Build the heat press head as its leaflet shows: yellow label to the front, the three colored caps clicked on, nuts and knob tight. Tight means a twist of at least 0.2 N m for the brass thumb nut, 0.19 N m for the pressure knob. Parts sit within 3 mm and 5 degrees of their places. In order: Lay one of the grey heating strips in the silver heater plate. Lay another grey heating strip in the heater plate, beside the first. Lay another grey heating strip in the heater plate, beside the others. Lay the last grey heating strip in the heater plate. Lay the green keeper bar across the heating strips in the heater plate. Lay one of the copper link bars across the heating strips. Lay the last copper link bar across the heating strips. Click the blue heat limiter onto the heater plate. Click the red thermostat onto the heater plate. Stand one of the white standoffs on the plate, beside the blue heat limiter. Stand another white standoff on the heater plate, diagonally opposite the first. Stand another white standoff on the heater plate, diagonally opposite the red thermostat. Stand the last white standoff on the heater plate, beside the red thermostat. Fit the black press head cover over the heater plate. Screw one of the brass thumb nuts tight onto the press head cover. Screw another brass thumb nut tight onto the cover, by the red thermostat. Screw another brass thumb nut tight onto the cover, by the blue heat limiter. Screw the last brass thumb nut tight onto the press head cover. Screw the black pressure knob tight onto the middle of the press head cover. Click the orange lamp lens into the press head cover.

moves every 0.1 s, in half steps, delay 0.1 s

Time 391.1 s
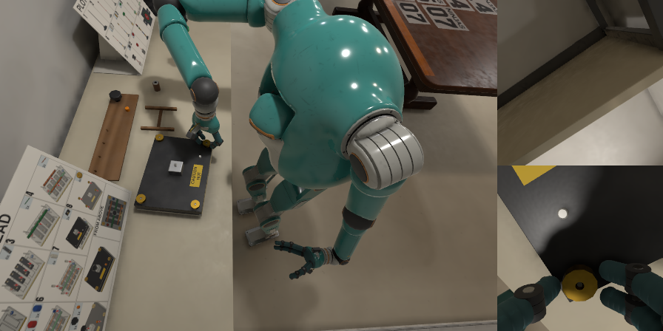C560 R486682371500600500404500530030t500476646i512523647m488523646e455606438 L561734287402484487520442421126t500575645i512426647m488426647e604672309

R499498502500388500500
R499500502500388500500e495470488
R500500500500388500500
R500500500500390500500
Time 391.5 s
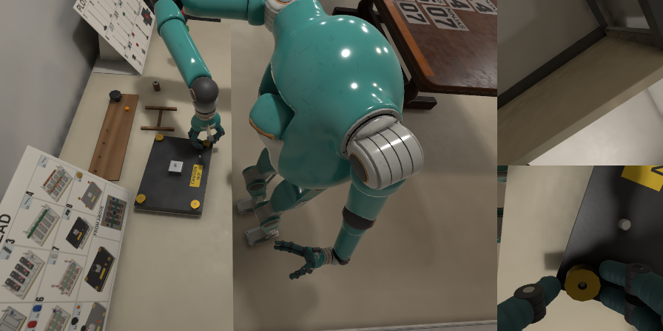C560 R486682372500600500409500458030t500476646i512523647m488523646e454601436 L561734286402484487520442421126t500575645i512426647m488426647e604672309

R500500500501388498500
R500500500501386498500
R498500499500396500500e497472487
R500500500500408500500
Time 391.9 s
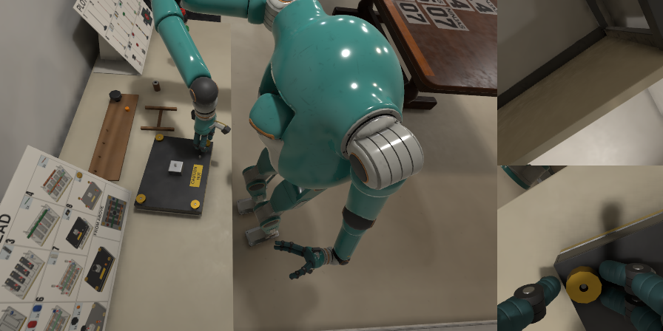C560 R486682372500600500470500405030t500476646i512523647m488523646e454596434 L561734287402484487520442421126t500575645i512426647m488426647e604672309

R500500500500436500500
R500500500501470498500
hold
hold
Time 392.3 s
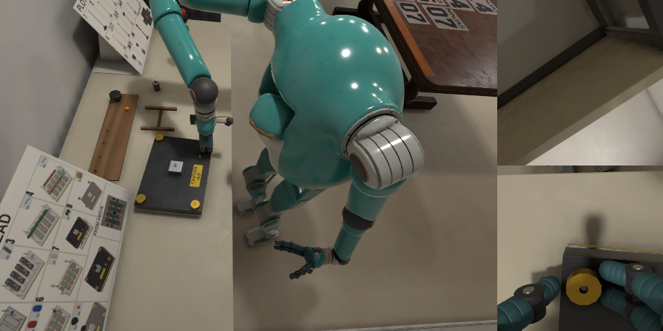C560 R486682372500600500508500400030t500476646i512523647m488523646e454593432 L561734287402484487520442421126t500575645i512426647m488426647e604672309

hold
Rt500506500i500495500m500496500
hold
Ri500495500m500496500
Ri500499500m500499500
Rt500505498i500496499m500497499
